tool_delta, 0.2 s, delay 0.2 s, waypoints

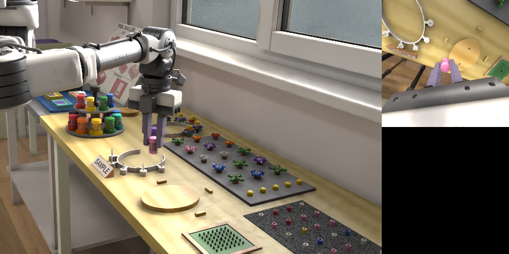R -67 370 1029, -1 100 -2, 92 0 -39, 21. Base. Camera 488, 2 31 95, 100 -5 0

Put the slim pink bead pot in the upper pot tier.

R580431477500500500495 B500500500
